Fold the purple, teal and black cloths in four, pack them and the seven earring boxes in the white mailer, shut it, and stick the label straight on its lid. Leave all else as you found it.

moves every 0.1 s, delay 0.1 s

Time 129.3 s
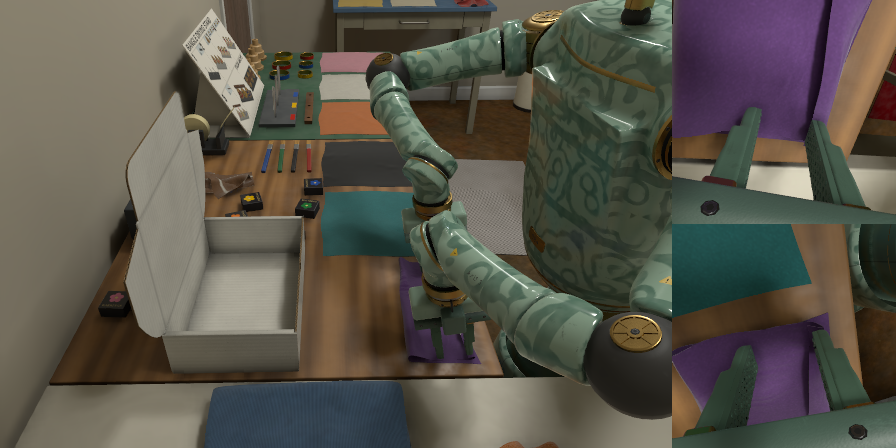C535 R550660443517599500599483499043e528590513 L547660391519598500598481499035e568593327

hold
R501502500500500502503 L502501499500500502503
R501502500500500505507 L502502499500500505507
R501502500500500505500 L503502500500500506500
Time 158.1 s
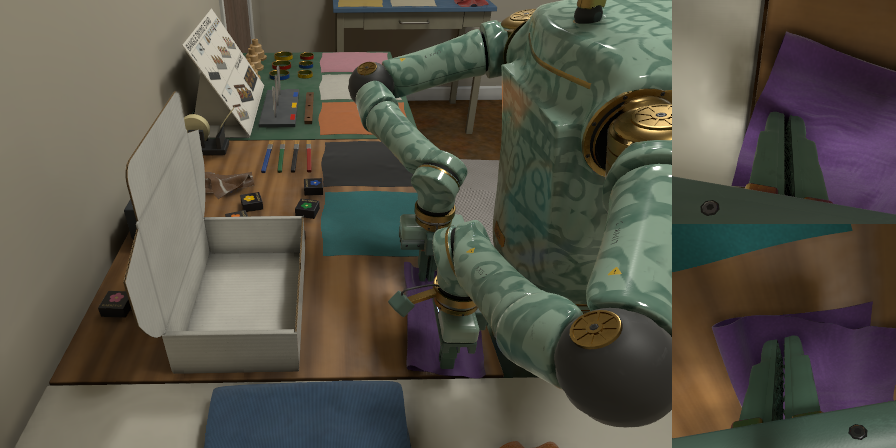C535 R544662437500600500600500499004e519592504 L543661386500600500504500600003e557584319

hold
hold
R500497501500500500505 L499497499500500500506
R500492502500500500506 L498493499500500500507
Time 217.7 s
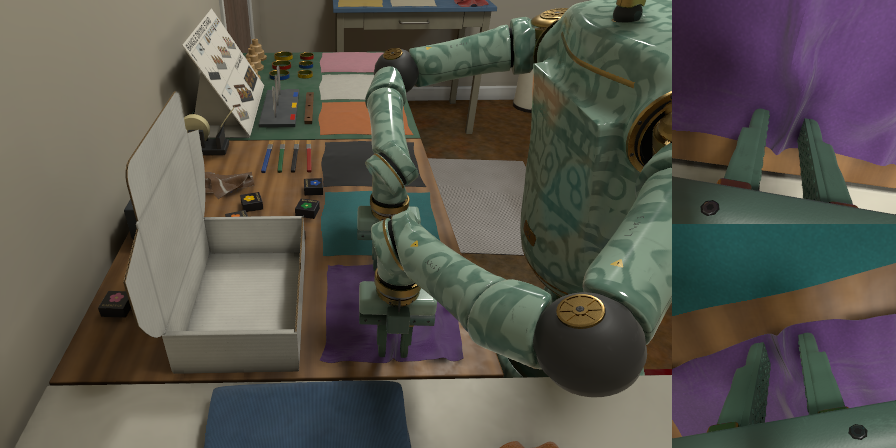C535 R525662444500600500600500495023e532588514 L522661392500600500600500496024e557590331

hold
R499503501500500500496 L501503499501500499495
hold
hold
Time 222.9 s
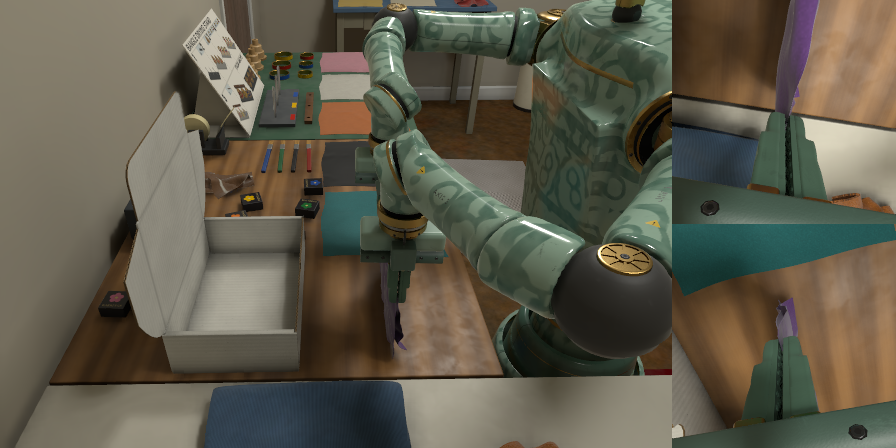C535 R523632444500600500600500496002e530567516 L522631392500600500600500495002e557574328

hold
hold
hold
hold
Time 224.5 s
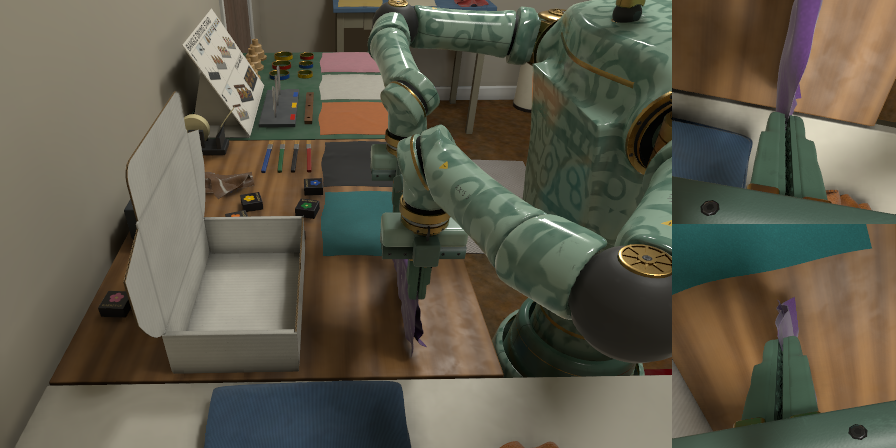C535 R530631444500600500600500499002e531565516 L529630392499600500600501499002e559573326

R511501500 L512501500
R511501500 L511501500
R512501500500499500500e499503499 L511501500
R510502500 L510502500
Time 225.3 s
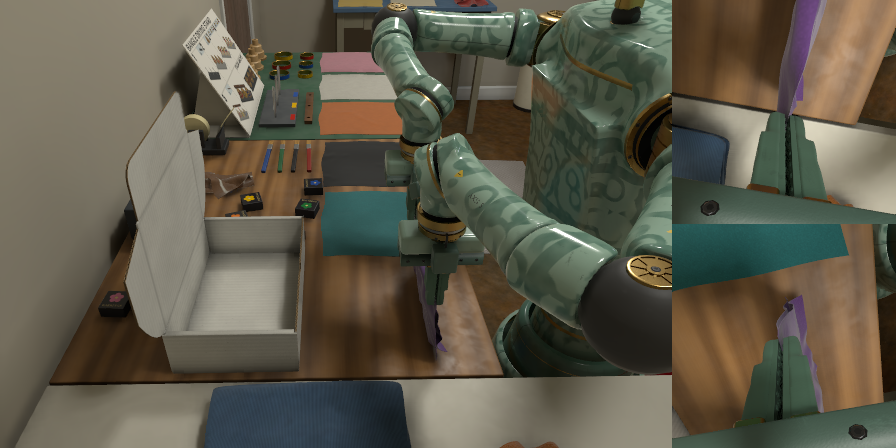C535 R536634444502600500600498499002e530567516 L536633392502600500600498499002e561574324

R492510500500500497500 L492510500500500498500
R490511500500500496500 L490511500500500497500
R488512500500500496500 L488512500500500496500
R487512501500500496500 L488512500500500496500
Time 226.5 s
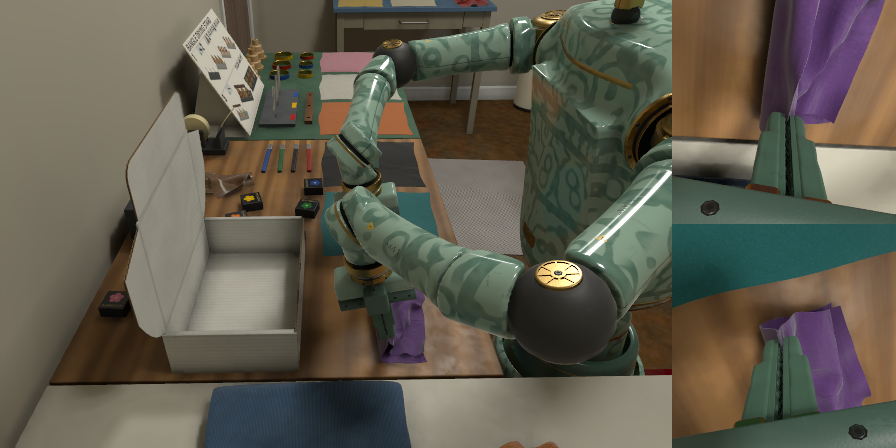C535 R520652444522598500598478499002e531583512 L519651392523597500597477499002e551584335

R487512500500500496500 L487512500500500497500
R487509500500500497500 L487509500500500497500
R488508500500500498500 L487507500500500498500
R489507501500500498500 L489507500500500498500
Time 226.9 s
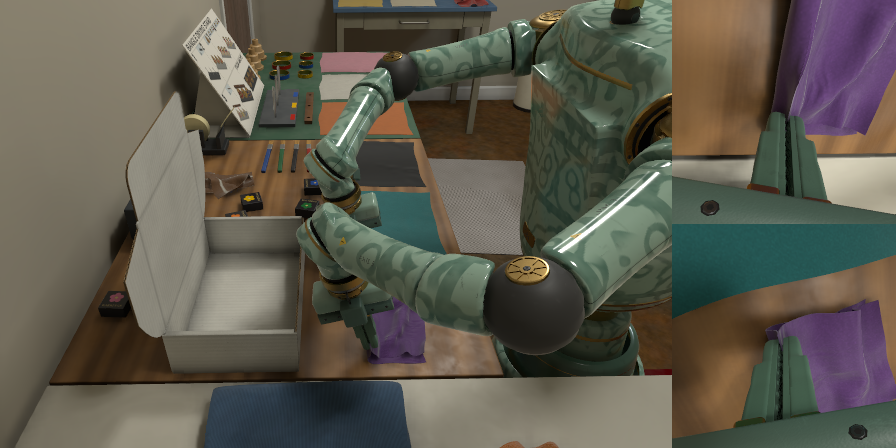C535 R513657444528596500596472499002e531588507 L513656392528596500596472499002e547587340

R494504500 L494504500
hold
hold
hold
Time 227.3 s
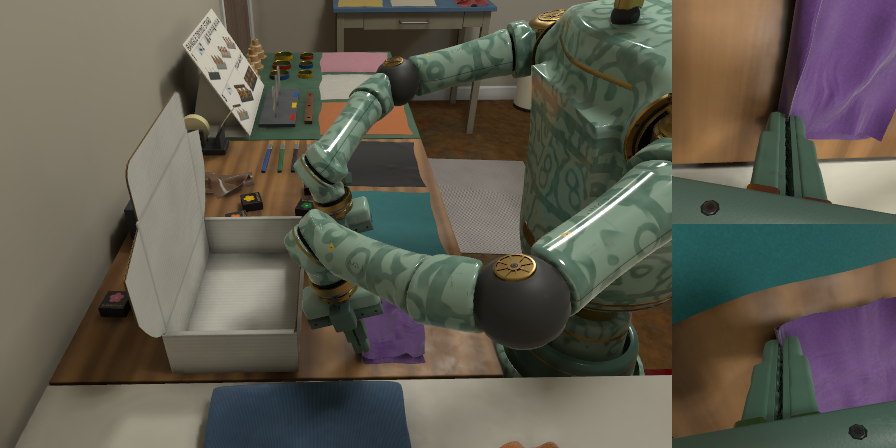C535 R511659444529596500596471500002e532590505 L510658392529596500596471499002e545588343

hold
R500499500500500500510 L500499500500500500510
R500498500500500500522 L500499500500500500522
hold
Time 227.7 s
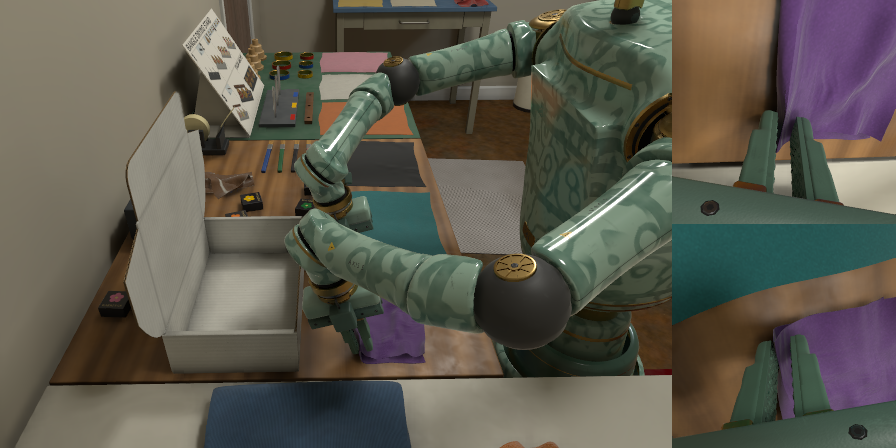C535 R511659444529596500596471499024e532590505 L510658392529596500596471499023e545588343

R500498500 L500498500
R497497500500500502500 L497497500500500502500
R493496500500500505500 L493496500500500505500
R492496500500500506500 L492496501500500506500
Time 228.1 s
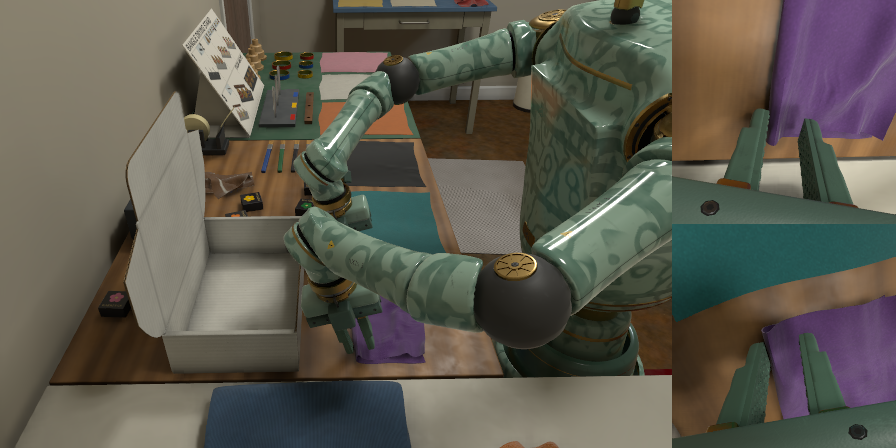C535 R510658444527596500596473500024e532589505 L509657392527596500596473499024e545588343

R492495500500500506504 L492495501500500506504
R494492500500500507500 L494492500500500507500
R496488500500500509504 L497488499500500509500
R498486500499500509500 L498486500500500509500
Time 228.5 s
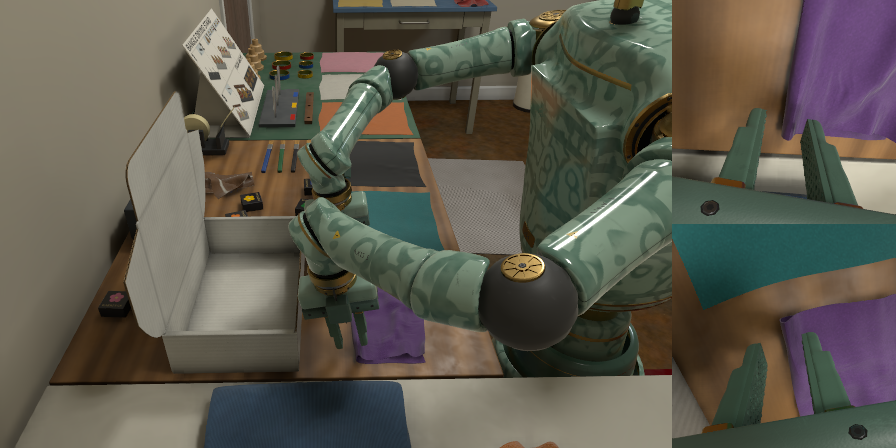C535 R506655444517599500599483499030e531587506 L506654392517599500599483499028e546587342

R498485500500500509500 L497485500500500509504
R497486500500500509500 L497485501500500509500
R498486503500500508500 L498486501500498508503
R504490516500500505500 L503491505500492505500
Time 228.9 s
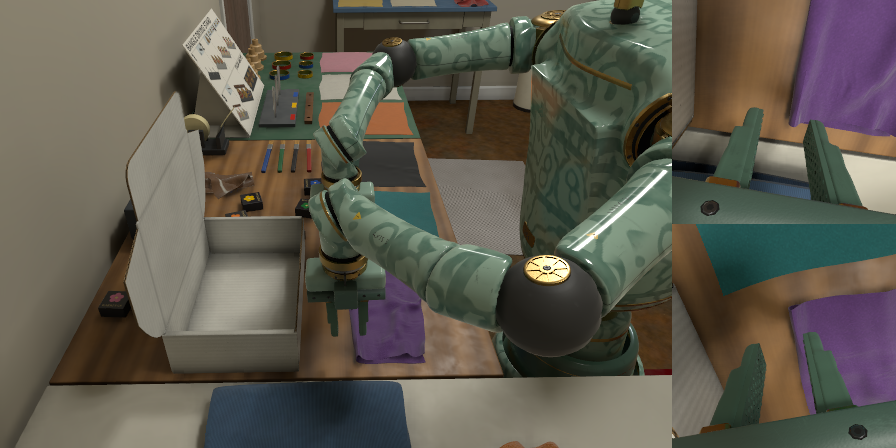C535 R505649444503600500600497499030e530582510 L505648392503600500600497499035e549584337

R510493530500500502503 L507494509500485502500
R512495537 L509496511499482500500
R513495538 L509496511499481500505
R513495537 L509496510500481500500
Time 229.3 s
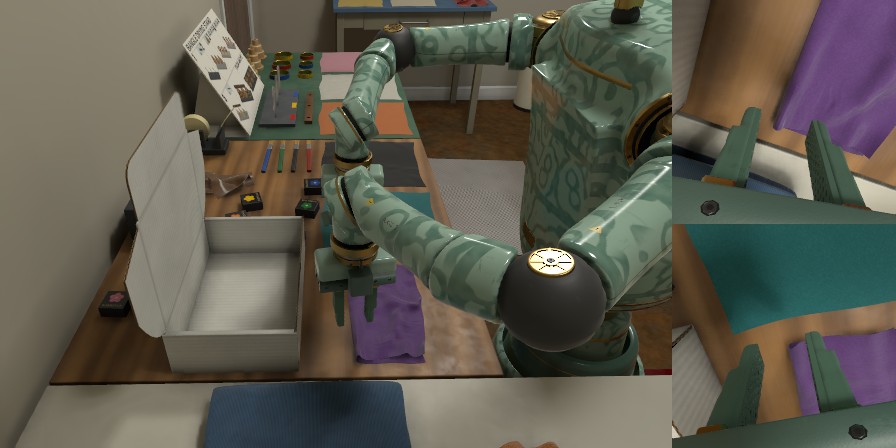C535 R508646455499600500600501499033e532579523 L507646395500600500598500518035e549582337

R513495537 L509496511500482500500
R512496537 L509496511500482500500
R512496538500500499503 L509496511500482500505
R513495537 L509496511500481500500
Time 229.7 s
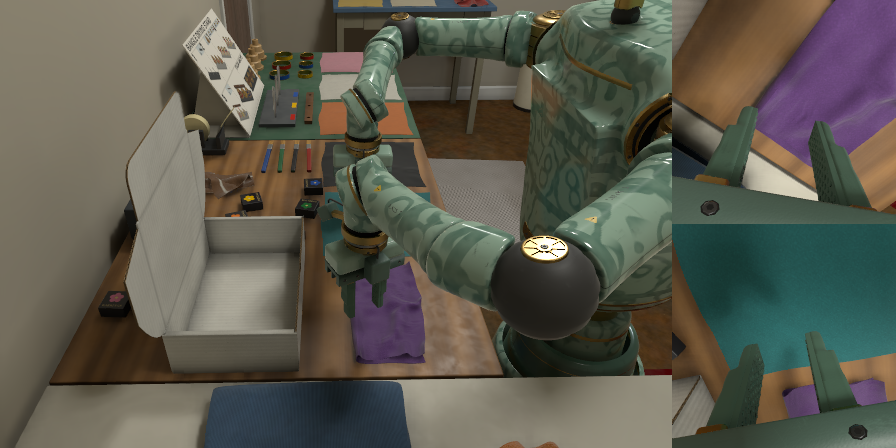C535 R514644474500600499600500499033e537577539 L511644400500600500588500548045e547580338

R513495537 L509496511500481500500
R513496537 L509496511500482500500
R512496537 L509496511500482500505
R512495537 L509496510500482500500
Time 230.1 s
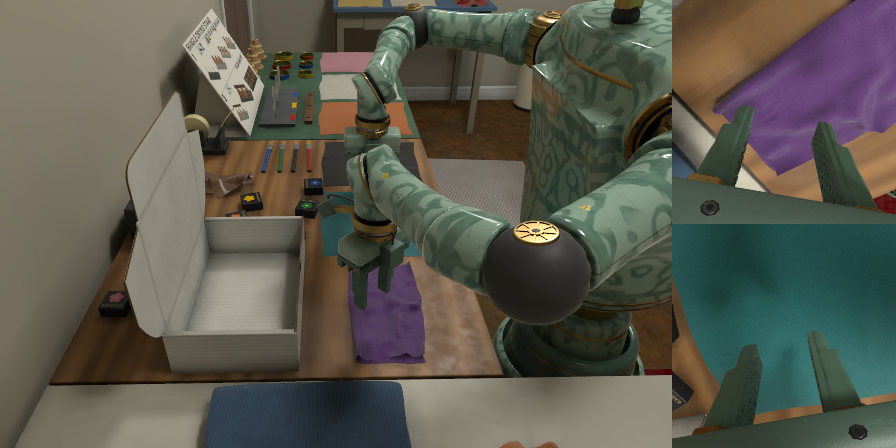C535 R520642490500600499600500499036e546576555 L515643405500600500571500571050e546577340

R513495537 L509496510500481500500
R513495537 L509496511500481500500
R511495534 L509496511500482500505
R507497521 L509496511500482500500
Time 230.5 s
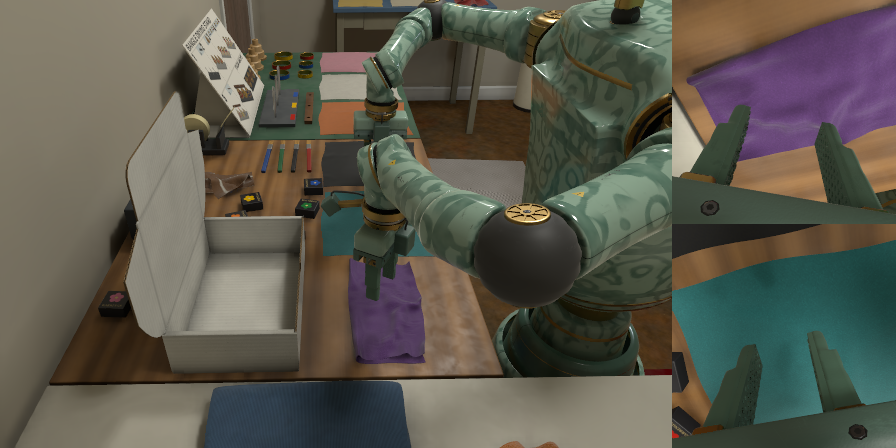C535 R525640506500600499600500499036e559575568 L519641410500600500547500588055e544574343

R503499507 L509496511500481500500
L508497510501481500500
L509496510501482500505
L509496511500482500500
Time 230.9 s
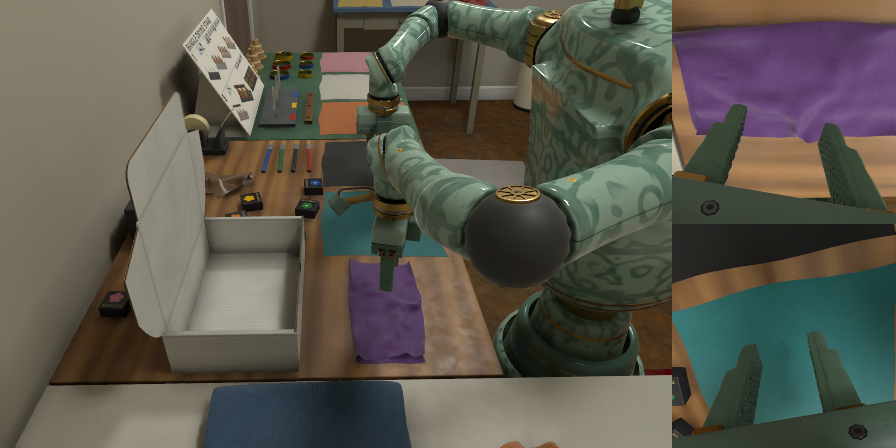C535 R526640510500600499600500499036e564574571 L523640414500600500520500598060e542571346

L508496510500483500500
L505498506500490500500
hold
L501499500
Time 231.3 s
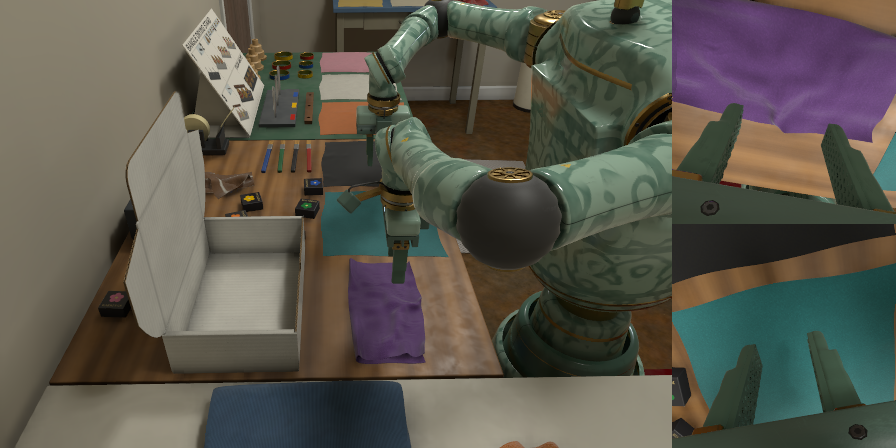C535 R526640510500600500600500499036e563574571 L525639418500600500501500600060e540568349

hold
L500501500500499500500
L497509499
L495517499
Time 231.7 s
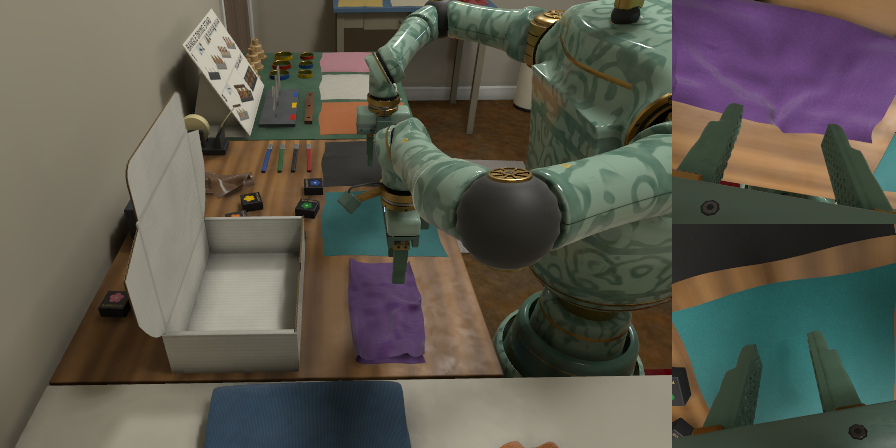C535 R526640510500600500600500499036e563574571 L525639418500600500501500600060e540568349

L494521500
L494521500500499500500
L494520500
L494520500
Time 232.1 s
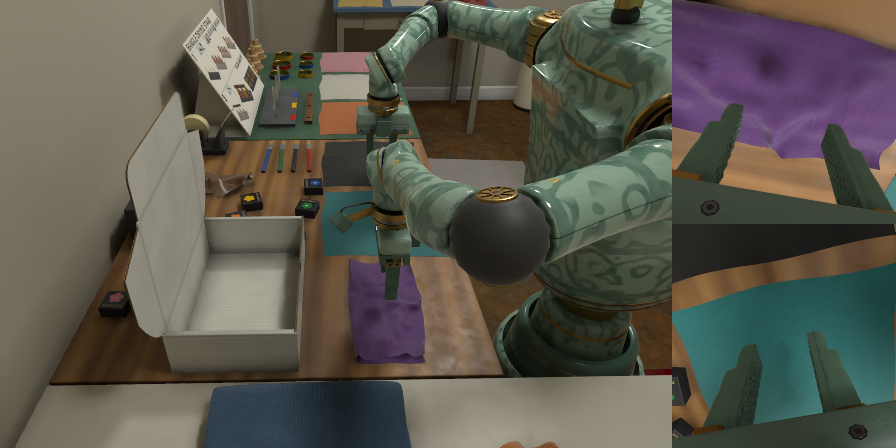C535 R526640510500600500600500499036e563574571 L522648418500600500499500600060e539574350

L494521500
L494520500500499500500
L497515500
L499509500
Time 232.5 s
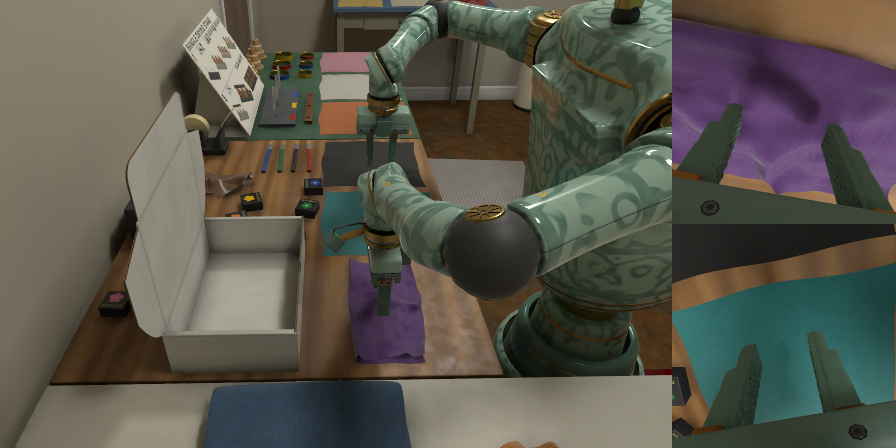C535 R526640510500600500600500499036e563574571 L519657418501600500498500600060e539580352

L500506500
L501507500
L501507500
L501506500
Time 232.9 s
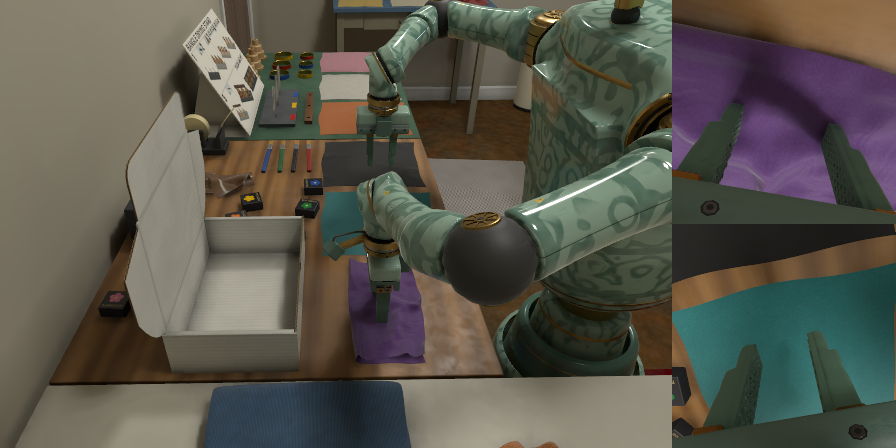C535 R526640510500600500600500499036e563574571 L519661418501600500498500600060e539583352

L501504499
L500504499500500500495
hold
hold
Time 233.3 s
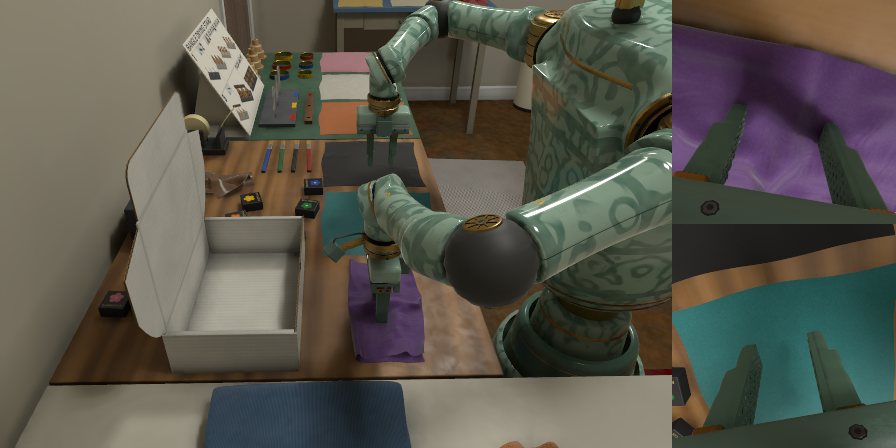C535 R527640510500600500600500499036e563574571 L519661418500600501498499600055e539583352

hold
L501504499499500500496
hold
L501504499500500500496
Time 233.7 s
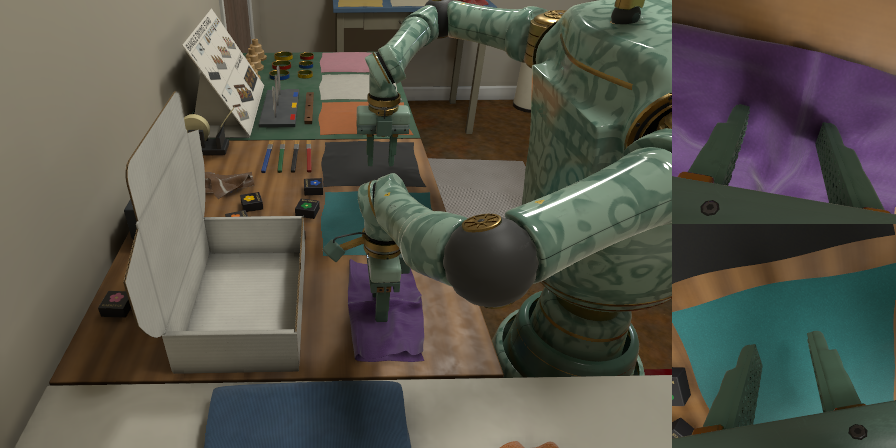C535 R527640510500600500600500499036e563574571 L519661418500600500498500600051e539583352

hold
L501504499499500499495
hold
L501504499500500500496
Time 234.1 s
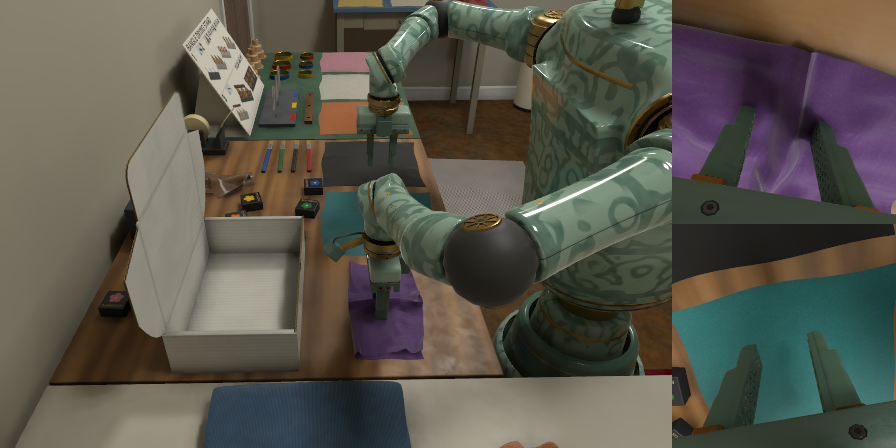C535 R527640510500600500600500499036e563574571 L519661418500600500498500600043e539583352

hold
L501504499499500500496
hold
L501504499500500499496
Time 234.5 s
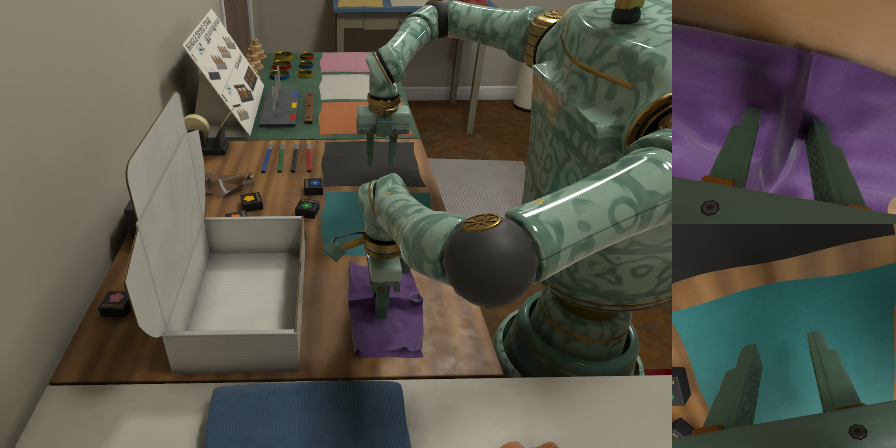C535 R526640510500600500600500499036e563574571 L519661418500600500498500600035e539583352

hold
L501504498499500500495
hold
L501504499500500500496
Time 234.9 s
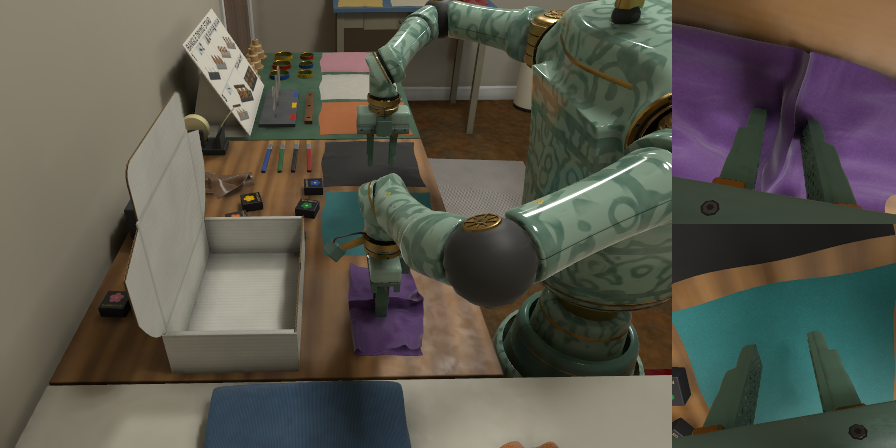C535 R526640510500600500600500499036e563574571 L519661418500600500498500600027e539583352

hold
hold
hold
L500504499499500499495
